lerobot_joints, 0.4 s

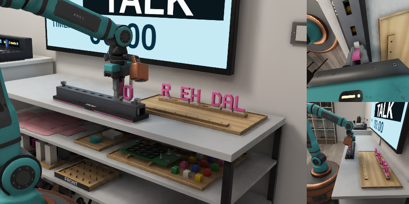R joints -16 -15 127 0 69 79, 460 113 84, 0 0 -100, 90 45 0, 14. Base. Camera 14 -1197 416, 40 88 -25, 91 -41 3
{"j1.pos": -15.8, "j2.pos": -15.4, "j3.pos": 126.6, "j4.pos": -0.2, "j5.pos": 68.6, "j6.pos": 79.4, "grip.pos": 12, "forward.pos": 0.0, "left.pos": 0.0, "turn_left.pos": 0.0}

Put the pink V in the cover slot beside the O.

{"j1.pos": -15.8, "j2.pos": -15.1, "j3.pos": 127.5, "j4.pos": -0.1, "j5.pos": 67.5, "j6.pos": 79.4, "grip.pos": 0, "forward.pos": 0.0, "left.pos": 0.1, "turn_left.pos": 0.0}
